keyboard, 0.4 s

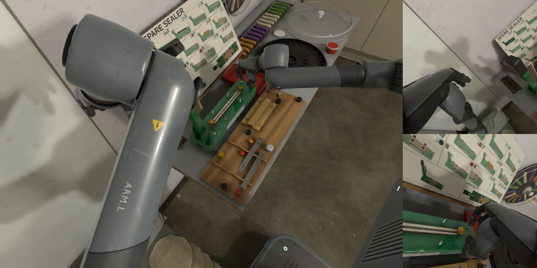R 127 683 697, -3 100 3, -45 -4 89, 11, tips 18 27 106, 26 64 106, 6 44 74, -13 40 66. L -172 348 281, 0 100 0, 74 0 -67, 96, tips 17 13 122, 29 -106 123, 6 -107 125, -18 -107 121. Base. Camera 1660, -6 83 56, 100 7 0

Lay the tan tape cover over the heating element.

R> d12 f12 s14 q6 l1 z7 thumb -1 -6 2 index 1 6 3 middle 0 0 1 ring 0 1 1
